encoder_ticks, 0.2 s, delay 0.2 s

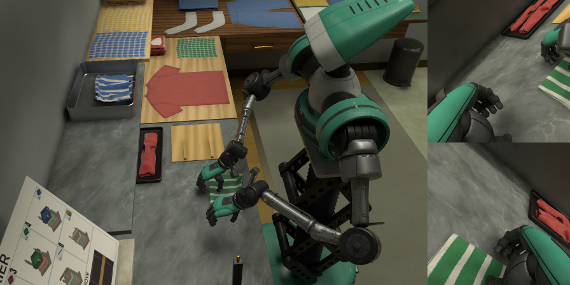R joints 42 32 -82 103 9 -72 83, 421 -35 21, -3 3 -100, 100 -3 -4, 40, tips 15 20 124, 21 74 125, 4 74 125, -12 75 122, -27 77 110. L joints 4 58 -32 128 28 -58 38, 391 177 113, -2 -5 -100, -96 29 1, 44, tips 15 -18 124, 21 -77 125, 4 -76 125, -13 -77 121, -28 -79 109. Torso joints 352. Base. Camera 489 1017 1210, -6 -75 -66, -100 8 0
2525,2410,1109,3219,2147,1228,2996,40,15,20,124,21,74,125,4,74,125,-12,75,122,-27,77,110,2093,2708,1687,3509,2368,1393,2482,44,15,-18,124,21,-77,125,4,-76,125,-13,-77,121,-28,-79,109,352,0,0,2048

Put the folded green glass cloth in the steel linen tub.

2521,2408,1108,3211,2142,1235,2998,40,15,19,124,21,74,125,4,74,125,-12,75,122,-27,77,110,2093,2708,1687,3509,2368,1393,2482,44,15,-18,124,21,-76,125,4,-76,125,-13,-77,121,-28,-79,109,352,0,0,2048
